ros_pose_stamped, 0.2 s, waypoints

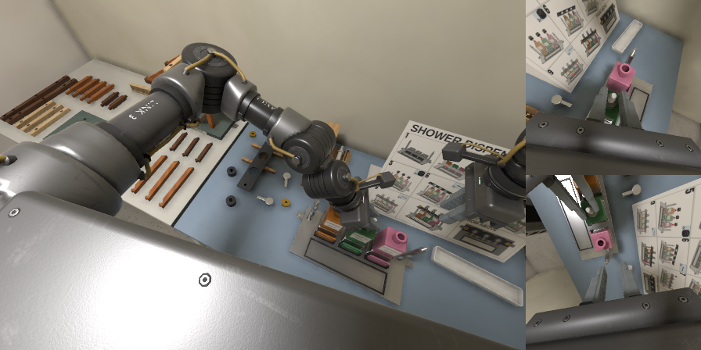R 385 -296 264, 0 0 -100, 99 -16 0, 24. L 371 -189 168, 8 -72 -69, -99 -10 0, 21. Base. Camera 116 20 676, 50 15 -85, 29 -96 0
right_pose: {position: {x: 0.3851, y: -0.2958, z: 0.2641}, orientation: {x: 0.761, y: 0.648, z: 0.000, w: 0.001}}
right_gripper: {position: 0.0235}
left_pose: {position: {x: 0.3715, y: -0.1892, z: 0.1685}, orientation: {x: 0.682, y: -0.616, z: 0.294, w: 0.264}}
left_gripper: {position: 0.0205}
base: {forward: 0.0000, left: 0.0000, turn_left: 0.000}

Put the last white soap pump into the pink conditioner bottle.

right_pose: {position: {x: 0.3851, y: -0.2954, z: 0.2635}, orientation: {x: 0.761, y: 0.649, z: 0.000, w: 0.001}}
right_gripper: {position: 0.0220}
left_pose: {position: {x: 0.3715, y: -0.1891, z: 0.1684}, orientation: {x: 0.682, y: -0.616, z: 0.294, w: 0.264}}
